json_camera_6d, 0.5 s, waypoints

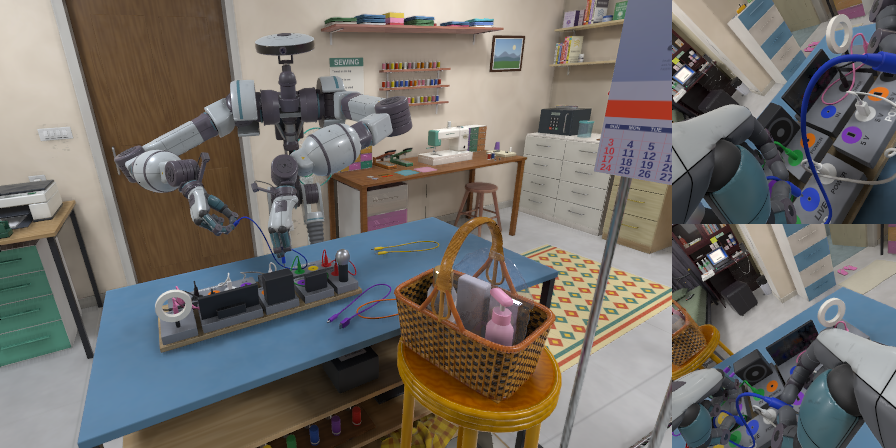R -300 11 1113, 81 53 23, -14 56 -82, 0, tips 24 45 133, 27 69 136, 9 55 79. L -151 90 1109, 12 93 35, -1 -35 94, 0, tips 24 -46 133, 28 -67 136, 9 -56 79. Base. Camera 576, -4 -94 -35
{"right": {"position": [-0.300, 0.011, 1.113], "rotation": [0.565, -0.632, -0.531, -0.138, 0.562, -0.816], "gripper": 0.000, "thumb": [0.024, 0.045, 0.133], "index": [0.027, 0.069, 0.136], "middle": [0.009, 0.055, 0.079]}, "left": {"position": [-0.151, 0.090, 1.109], "rotation": [-0.993, 0.112, 0.032, -0.010, -0.350, 0.937], "gripper": 0.000, "thumb": [0.024, -0.046, 0.133], "index": [0.028, -0.067, 0.136], "middle": [0.009, -0.056, 0.079]}, "base": [0.000, 0.000, 0.000]}

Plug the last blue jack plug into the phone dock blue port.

{"right": {"position": [-0.302, 0.011, 1.111], "rotation": [0.551, -0.641, -0.534, -0.135, 0.563, -0.815], "gripper": 0.000, "thumb": [0.025, 0.051, 0.130], "index": [0.028, 0.062, 0.132], "middle": [0.009, 0.055, 0.079]}, "left": {"position": [-0.150, 0.098, 1.112], "rotation": [-0.994, 0.104, 0.027, -0.009, -0.330, 0.944], "gripper": 0.000, "thumb": [0.025, -0.053, 0.130], "index": [0.029, -0.061, 0.132], "middle": [0.009, -0.056, 0.079]}, "base": [0.000, 0.000, 0.000]}
